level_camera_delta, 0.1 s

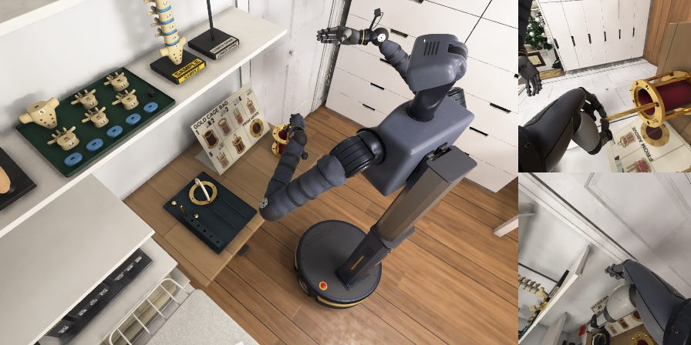R 299 685 1178, -85 4 -52, -51 9 85, 96, tips 15 -12 123, 21 106 124, 4 106 125, -13 107 122, -28 104 102. L 139 987 963, -54 53 65, -75 4 -66, 0, tips 17 -35 106, 19 -55 108, 7 -45 64, -10 -42 57, -22 -42 52. Base. Camera 2058, 0 82 57, 100 0 0

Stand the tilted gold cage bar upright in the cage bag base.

R500500500t500500500 L500505500501500501501t500496498i501504498m500500501r500501501l500500500 B500500500
